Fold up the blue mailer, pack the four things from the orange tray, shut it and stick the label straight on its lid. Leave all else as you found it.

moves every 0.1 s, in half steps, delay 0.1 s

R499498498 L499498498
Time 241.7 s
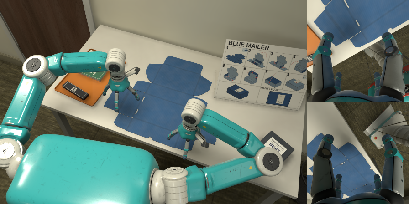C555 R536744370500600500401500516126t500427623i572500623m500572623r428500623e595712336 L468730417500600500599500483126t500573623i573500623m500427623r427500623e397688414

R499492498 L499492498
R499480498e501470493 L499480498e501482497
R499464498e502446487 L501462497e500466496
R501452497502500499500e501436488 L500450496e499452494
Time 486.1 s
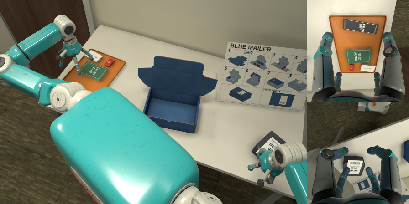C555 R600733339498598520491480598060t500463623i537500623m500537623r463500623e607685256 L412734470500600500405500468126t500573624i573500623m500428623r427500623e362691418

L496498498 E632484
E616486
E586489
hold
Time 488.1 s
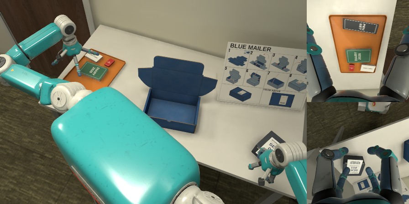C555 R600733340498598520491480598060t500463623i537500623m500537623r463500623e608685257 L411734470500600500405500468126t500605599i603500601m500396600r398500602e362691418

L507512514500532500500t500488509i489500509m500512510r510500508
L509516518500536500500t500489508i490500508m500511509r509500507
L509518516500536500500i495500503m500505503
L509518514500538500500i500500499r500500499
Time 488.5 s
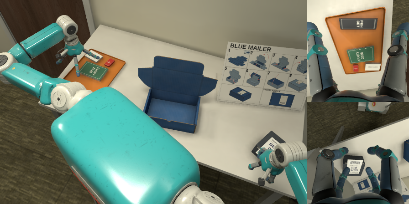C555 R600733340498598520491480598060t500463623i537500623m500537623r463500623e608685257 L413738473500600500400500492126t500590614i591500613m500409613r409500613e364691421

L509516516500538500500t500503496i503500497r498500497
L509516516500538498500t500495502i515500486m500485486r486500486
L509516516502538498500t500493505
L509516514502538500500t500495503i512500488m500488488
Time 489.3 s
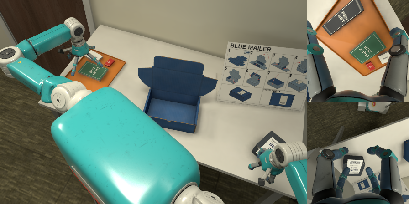C555 R600733340498598520491480598060t500463623i537500623m500537623r463500623e608685257 L417745480500600500410500544126t500583616i599500606m500401606r401500606e368689428

L507516516502538500500i494500504m500506504r510500507e511488516
L509516514502536498500i500500499m500500499r510500507
L509516514500536498500i503500496m500497496r505500503
L509516516500538500500i504500495m500496495r503500502
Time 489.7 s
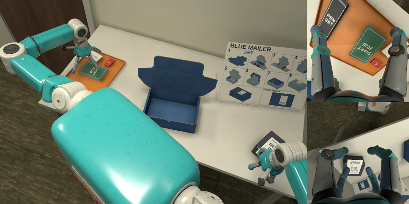C555 R600732340498598520491480598060t500463623i537500623m500537624r463500623e608685257 L420750484500600500428500570126t500584616i589500614m500411614r413500614e370688431

L509516516500538500500t500494503i509500492m500491492r510500505
L509516516500536500500t500481508i492500505m500508505r530500511
L509516516500536500500t500501500i508500493m500492493r501500501
L509516516502538500500t500506497i502500497m500498497
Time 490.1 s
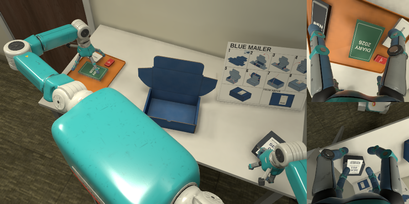C555 R600732340498598520491480598060t500463623i537500623m500537623r463500623e608685257 L422754488500600499450500587126t500573621i587500616m500413616r430500622e374688435

L509516514502536500500
L506510508500522500500i498500499m500502499
Li493500504m500507504
Lt500488505i488500507m500512507r518500507
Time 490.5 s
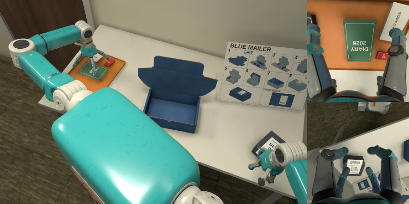C555 R600733340498598520491480598060t500463623i537500623m500537623r463500623e608685257 L423756490499600500466500594126t500584616i590500612m500410612r416500616e376689437

Lt500501499i498500501m500502501r499500499
L498502498t500502499i498500502m500502502
L500528498500498498500i501500500m500499500
L500554498500496498500
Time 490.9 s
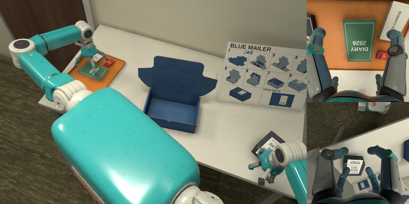C555 R600733340498598520491480598060t500463623i537500623m500537623r463500623e608685257 L423757490500600500466500594126t500583617i585500615m500415615r418500617e375690437

L502560498
L502554498
L500544498
L498536500
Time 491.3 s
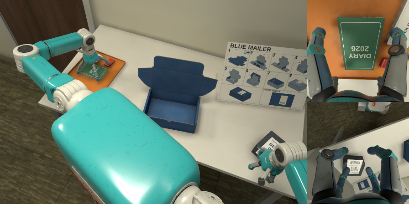C555 R600733340498598520491480598060t500463623i537500623m500537623r463500623e608685257 L423770489500600500464501593126t500584616i585500616m500415616r416500616e377698437

L498528500
L500520498
L500510498
hold
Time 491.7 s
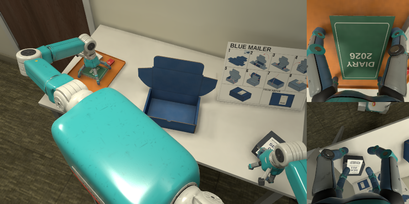C555 R600733340498598520491480598060t500463623i537500623m500537623r463500623e608685257 L423776489500600500464500593126t500585616i585500616m500415616r416500616e378701437

hold
L500492500t500495503i494500503m500506503r503500502
L498486500t500494504i493500504m500506504r504500503
L498488500
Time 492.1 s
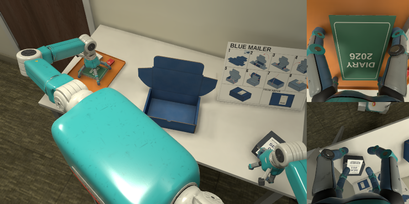C555 R600733340498598520491480598060t500463623i537500623m500537623r463500623e608685257 L423775490500600500464500593126t500582617i583500617m500417617r416500616e377700437

Lt500496503i496500503m500504503r504500503
Lt500497502i497500502m500506503r504500503
Lt500501499i496500502m500506503r505500503
Lt500502498i495500503m500506503r506500503
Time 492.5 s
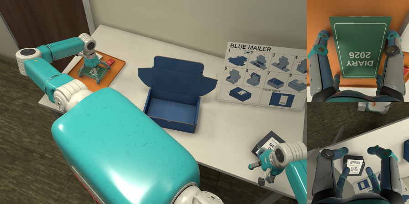C555 R600733340498598520491480598060t500463623i537500623m500537623r463500623e608685257 L423774490500600500464500593126t500578620i577500621m500424621r421500620e377700437

L500498498r506500503
Li496500502m500504501r501500500
Li494500502m500504501
Li494500501m500506500r498500499
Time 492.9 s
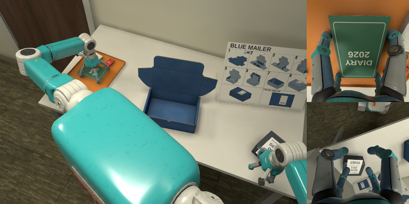C555 R600733340498598520491480598060t500463623i537500623m500537623r463500623e608685257 L423774489500600500464500593126t500580618i574500622m500428623r424500621e377700437

Lm500506500
L500488500i494500500m500503500r498500499
L500476500i493500500m500499500
L498468500i494500500
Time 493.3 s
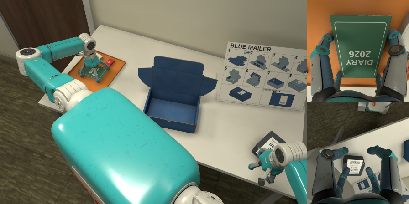C555 R600733340498598520491480598060t500463623i537500623m500537623r463500623e608685257 L423773489500600500464500593126t500580618i568500623m500432623r422500620e377698437

L498466500i494500500
L498464500i494500500
L500466500i494500500
L500476498i494500500
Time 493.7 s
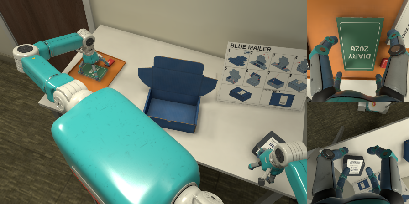C555 R600733340498598520491480598060t500463623i537500623m500537623r463500623e608685257 L423765489500600500464500593126t500580618i560500623m500430623r422500620e376694437

L500488498i494500500
Li494500500
Li494500500
Li494500500
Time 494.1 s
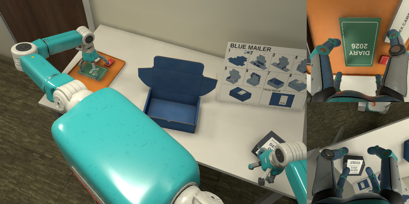C555 R600733340498598520491480598060t500463623i537500623m500537623r463500623e608685257 L423764489500600500464500593126t500580618i553500623m500430623r422500620e376693437

L498498500i494500500
L506494490500498502500i494500500
L528484457494496502500i494500500
L547474428490496504500i494500500
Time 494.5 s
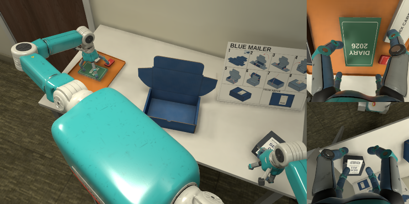C555 R600733340498598520491480598060t500463623i537500623m500537623r463500623e608685257 L426763486500600498463502593126t500580618i547500623m500430623r422500620e376692437

L555470416490496504500i495500500
L557470414490496504500i495500500
L557470416488496502500i495500500
L557470416488494502500i495500500
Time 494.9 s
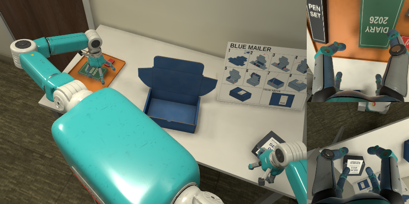C555 R600733340498598520491480598060t500463623i537500623m500537624r463500623e608685257 L438757467497600490460508591126t500580618i541500623m500430623r422500620e377689439

L559472416488494504500i495500500
L563472418488496508500i495500500
L569474423490496510500i495500500e554548540
L573476427490496512500i496500500
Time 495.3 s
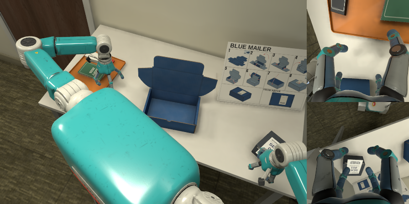C555 R600732340498598520491480598060t500463623i537500623m500537623r463500623e608685257 L452751450493598483456512589126t500580618i536500623m500430623r422500620e385694445

L579480429489498514500i496500500e594558552
L583484433491498516500i496500500e610530558
L588484441496496512500i496500500e616514553
R500498498 L592486450500494506500i496500500e616504543
